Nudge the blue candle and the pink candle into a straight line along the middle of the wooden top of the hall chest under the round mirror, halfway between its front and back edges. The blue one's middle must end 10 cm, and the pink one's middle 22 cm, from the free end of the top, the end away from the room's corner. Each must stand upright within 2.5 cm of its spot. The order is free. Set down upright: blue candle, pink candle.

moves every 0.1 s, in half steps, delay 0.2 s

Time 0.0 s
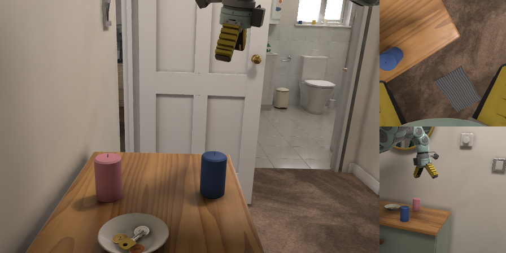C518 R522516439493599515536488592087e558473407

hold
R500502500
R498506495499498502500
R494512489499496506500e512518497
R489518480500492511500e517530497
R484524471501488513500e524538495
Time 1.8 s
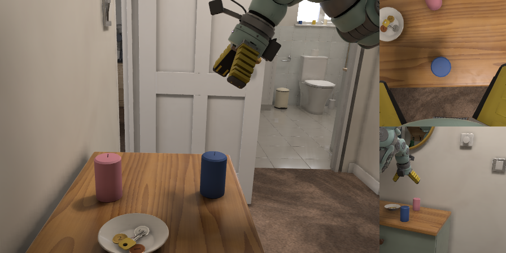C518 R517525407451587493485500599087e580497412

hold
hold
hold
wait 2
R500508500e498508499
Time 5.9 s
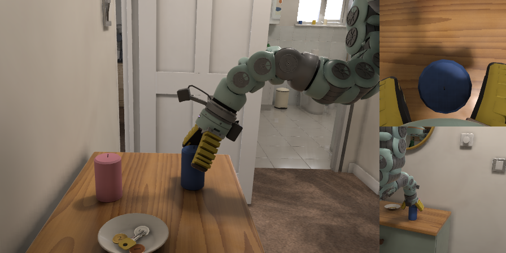C518 R502569413451587492483500599069e569527411

hold
R500500500500500500490
hold
hold
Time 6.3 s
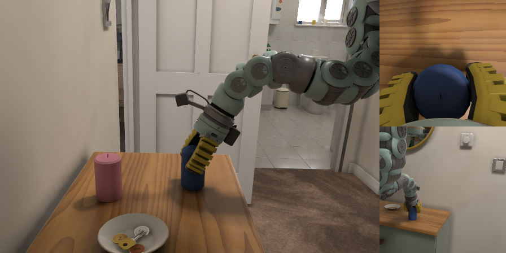C518 R502570413451587491483500599050e569527411

hold
hold
hold
hold
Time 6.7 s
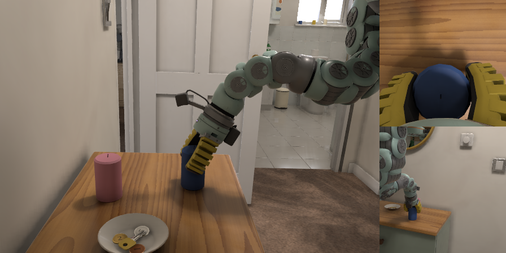C518 R502570413451587491483500599050e569527411

hold
R492498507
R484498517e481494507
R472498529e471488511
R467498535e464486517
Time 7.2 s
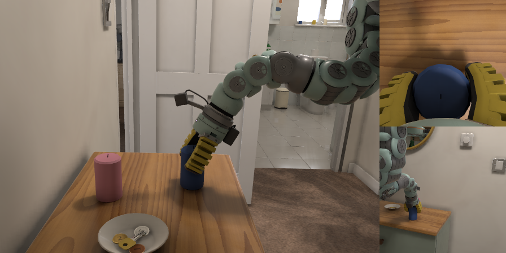C518 R500570415451587492483500599050e567526412

R461498542e458484525
R457496547e455482532
R455496546e454484539
R456498544e460486541
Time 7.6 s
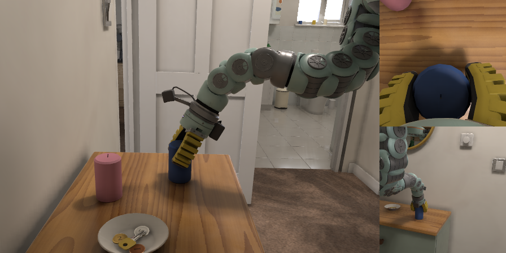C518 R493570423452587492483500599050e558523417

R462498540499500502500e466492542
R469496534e473488536
R479500523e480488526
R487500514e487492518
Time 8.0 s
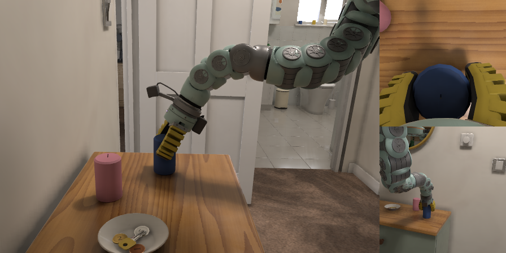C518 R484570432451587492483500599050e550521426

R492498507
hold
hold
hold
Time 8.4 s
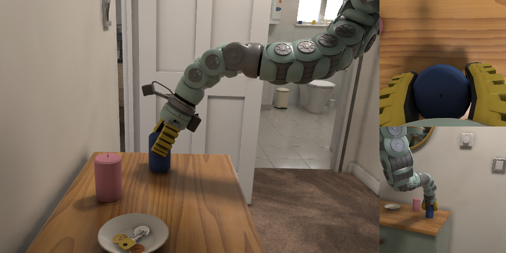C518 R483570434451587491483500599050e548520428

R500500500500500500512
hold
hold
hold
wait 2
